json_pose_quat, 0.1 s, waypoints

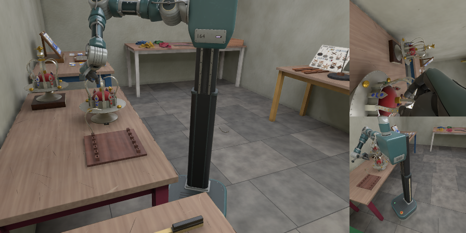R 176 -522 998, -62 0 -79, -20 -97 16, 8, tips 15 31 124, 15 64 126, 6 44 74, -10 40 66, -21 39 59. Base. Camera 1182 89 1308, -90 -18 -40, -21 98 3
{"arm": {"position": [0.176, -0.522, 0.998], "rotation": [0.042, 0.937, -0.121, -0.324], "gripper": 0.008, "thumb": [0.015, 0.031, 0.124], "index": [0.015, 0.064, 0.126], "middle": [0.006, 0.044, 0.074], "ring": [-0.010, 0.040, 0.066], "little": [-0.021, 0.039, 0.059]}, "base": [0.000, 0.000, 0.000]}

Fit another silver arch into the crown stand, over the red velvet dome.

{"arm": {"position": [0.209, -0.517, 0.979], "rotation": [0.078, 0.947, 0.019, -0.312], "gripper": 0.009, "thumb": [0.016, 0.031, 0.124], "index": [0.016, 0.064, 0.126], "middle": [0.006, 0.044, 0.075], "little": [-0.021, 0.040, 0.059]}}
